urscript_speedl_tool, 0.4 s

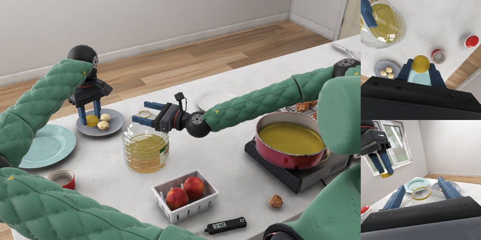R -125 787 1165, -93 0 36, 36 -1 93, 85. L -281 754 1078, -1 100 0, -71 0 -71, 43. Camera 1923, 1 58 82, 100 -1 0

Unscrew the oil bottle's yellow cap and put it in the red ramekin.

speedl(in_tool([0.001, -0.002, 0.001, 0.00, 0.00, 0.00]), a=5) # right
rq_move(59) # right
speedl(in_tool([-0.042, 0.165, 0.137, 0.00, 0.00, 1.80]), a=5) # left
rq_move(179) # left
